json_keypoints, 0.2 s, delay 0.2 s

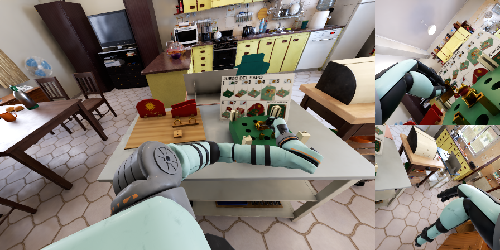R 445 -122 534, 0 0 -100, 100 0 0, 81, tips 13 -10 103, 18 89 104, 3 90 105. L 575 320 183, 34 70 -63, -28 -56 -78, 0, tips 13 -35 104, 18 -45 105, 4 -46 105. Base. Head 64 36. Camera 100 78 575, 27 73 -63, 89 -44 -12
{"right": {"points": [444.2, -121.7, 654.1, 394.3, -121.9, 533.9, 494.9, -121.9, 534.2], "thumb": [12.6, -10.3, 103.3], "index": [17.8, 89.0, 104.3], "middle": [3.4, 89.6, 105.3]}, "left": {"points": [533.9, 236.0, 257.9, 572.1, 314.5, 175.0, 577.7, 325.7, 190.6], "thumb": [13.0, -35.5, 104.0], "index": [18.3, -45.0, 104.9], "middle": [3.7, -45.8, 104.6]}, "base": [0.0, 0.0, 0.000], "head": [1.118, 0.632]}

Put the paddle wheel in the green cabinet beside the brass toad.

{"right": {"points": [443.8, -121.4, 654.0, 394.0, -121.7, 533.9, 494.6, -121.7, 534.2]}, "left": {"points": [541.3, 218.1, 227.4, 581.1, 298.5, 147.0, 586.5, 309.3, 163.0], "thumb": [13.9, -45.7, 100.3], "index": [17.3, -36.9, 101.5], "middle": [3.9, -41.2, 102.1]}, "base": [0.0, -0.1, -0.001], "head": [1.115, 0.632]}
